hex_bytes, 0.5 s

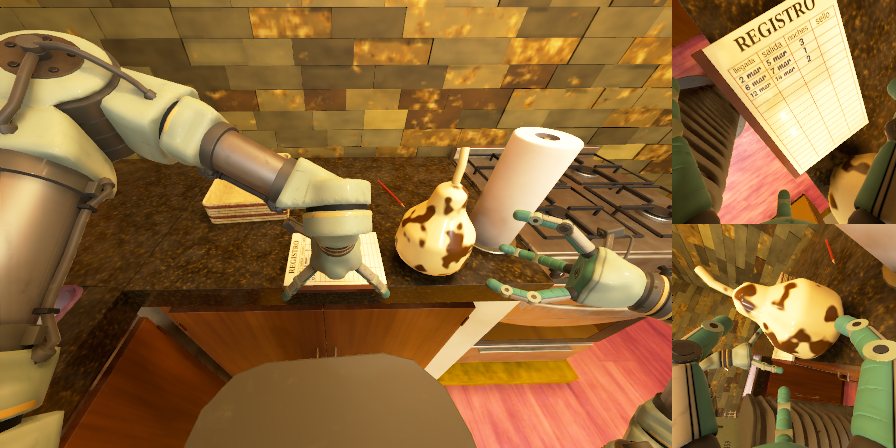R 309 305 268, -76 16 63, 5 98 -18, 124, tips 0 -70 147, 61 35 147, -61 35 146. L -2 384 287, -1 94 34, -2 -34 94, 142, tips 0 108 127, 95 -55 129, -95 -55 129. Camera 435, 0 67 74, 100 0 0

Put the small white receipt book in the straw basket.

8008008008008008001F680080080080080080080080080080A8579448027F981C000800800800800800800800800800
